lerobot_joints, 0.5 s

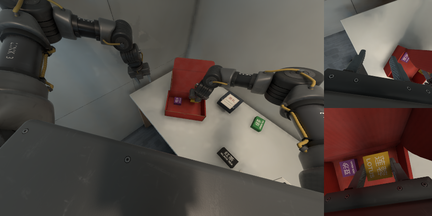R joints 81 14 -106 87 -62 -30 -24, 601 -103 97, 40 2 -92, 6 -100 0, 55. L joints 104 34 -117 104 -59 -3 -1, 565 238 214, 21 -9 -97, 33 -93 16, 60. Torso joints 805. Base. Camera 116 17 705, 50 12 -86, 23 -97 0
{"right_j1.pos": 80.9, "right_j2.pos": 14.4, "right_j3.pos": -106.4, "right_j4.pos": 86.8, "right_j5.pos": -61.7, "right_j6.pos": -29.7, "right_j7.pos": -23.9, "right_grip.pos": 50, "left_j1.pos": 103.7, "left_j2.pos": 34.3, "left_j3.pos": -117.3, "left_j4.pos": 104.4, "left_j5.pos": -59.2, "left_j6.pos": -3.2, "left_j7.pos": -0.7, "left_grip.pos": 55, "t1.pos": 805.2, "forward.pos": 0.0, "left.pos": 0.0, "turn_left.pos": 0.0}

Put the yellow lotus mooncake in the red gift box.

{"right_j1.pos": 74.0, "right_j2.pos": 10.6, "right_j3.pos": -111.2, "right_j4.pos": 75.6, "right_j5.pos": -50.2, "right_j6.pos": -30.4, "right_j7.pos": -32.7, "right_grip.pos": 61, "left_j1.pos": 103.7, "left_j2.pos": 34.4, "left_j3.pos": -117.3, "left_j4.pos": 104.4, "left_j5.pos": -59.1, "left_j6.pos": -3.2, "left_j7.pos": -0.8, "left_grip.pos": 55, "t1.pos": 805.7, "forward.pos": -0.1, "left.pos": 0.0, "turn_left.pos": 0.0}
